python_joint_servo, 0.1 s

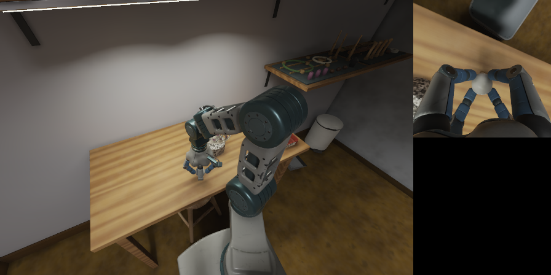R joints 22 -46 -6 140 0 45 -52, 432 34 62, 0 0 -100, 25 97 0, 40, tips 0 -29 156, 29 0 157, 0 29 157, -29 0 157. Torso joints 524. Base. Head -18 45. Camera 17 138 698, 67 -22 -71, -31 -95 0
arm.servo_j([0.389, -0.799, -0.098, 2.452, -0.005, 0.785, -0.908])
arm.gripper.move(0.040)
arm.move_thumb(0.000, -0.029, 0.156)
arm.move_index(0.029, 0.000, 0.157)
arm.move_middle(0.000, 0.029, 0.157)
arm.move_ring(-0.029, 0.000, 0.157)
torso.move(0.524)
base.move(0.000, 0.000, 0.000)
head.move(-0.313, 0.785)

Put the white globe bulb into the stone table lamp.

arm.servo_j([0.394, -0.803, -0.114, 2.443, -0.007, 0.810, -0.907])
arm.gripper.move(0.022)
arm.move_thumb(0.000, -0.007, 0.146)
arm.move_index(-0.005, 0.000, 0.138)
arm.move_middle(0.000, -0.005, 0.138)
arm.move_ring(0.004, 0.000, 0.139)
